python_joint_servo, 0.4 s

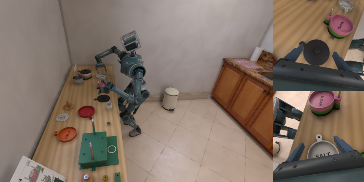R joints 98 87 -105 118 -56 72 -77, 328 -273 894, -11 61 -78, 99 17 0, 100. L joints 22 48 -10 117 -90 89 -40, 412 200 901, 14 -66 -73, -98 -20 -1, 100. Torso joints 319. Base. Camera 649 1483 1769, -36 -76 -55, -92 39 7
right.servo_j([1.710, 1.520, -1.839, 2.063, -0.970, 1.249, -1.340])
right.gripper.move(0.100)
left.servo_j([0.392, 0.844, -0.169, 2.045, -1.572, 1.549, -0.699])
left.gripper.move(0.100)
torso.move(0.319)
base.move(0.000, 0.000, 0.000)

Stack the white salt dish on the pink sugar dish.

right.servo_j([1.710, 1.526, -1.836, 2.058, -0.973, 1.264, -1.347])
left.servo_j([0.388, 0.845, -0.175, 2.041, -1.578, 1.547, -0.705])
